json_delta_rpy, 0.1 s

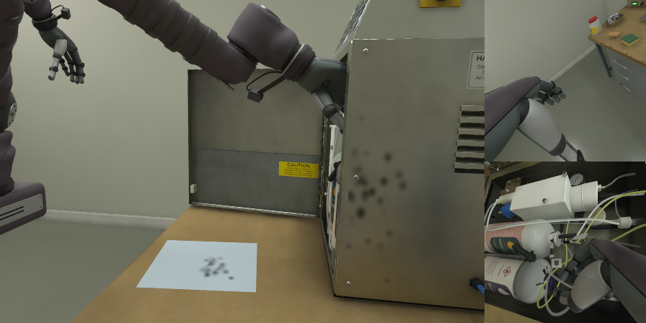R 86 -888 253, -43 -53 -73, 75 -66 3, 3, tips 15 27 140, 15 56 141, 7 35 80, -9 32 70, -22 31 63. L 482 -78 370, 0 0 -100, -100 0 0, 114, tips 15 24 137, 21 -109 141, 4 -109 141, -13 -110 136, -28 -111 118. Camera -511 -779 309, 97 15 -17, 16 -99 2

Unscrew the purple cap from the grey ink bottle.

{"right": {"position": {"x": 0.7, "y": 0.5, "z": -1.0}, "rotation": {"roll": 0.0, "pitch": 0.0, "yaw": -0.5}, "grip": 0.22, "index": {"index_x": 0.0, "index_y": 3.1, "index_z": -0.2}}}
